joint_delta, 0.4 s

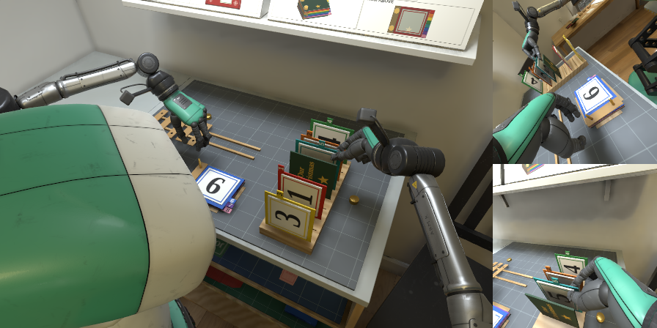R joints 97 28 -74 84 -85 49 -139, 592 83 154, -28 61 -74, 91 42 1, 0, tips 15 40 124, 16 55 126, 7 44 66, -9 40 59, -21 40 53. L joints 76 108 -61 113 132 -71 -64, 384 394 96, -1 -1 -100, -42 91 0, 34, tips 15 -22 124, 24 -72 125, 6 -71 125, -10 -40 64, -21 -39 58. Torso joints 161. Base. Camera 142 -237 667, 38 59 -71, 81 -59 -6

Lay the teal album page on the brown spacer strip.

R521493512490511523505500t501513495i502486495m500501496r499502498l500501498 L482356533247449400416500t500500500i500500500m500500500r500500501l500500501 B500500500
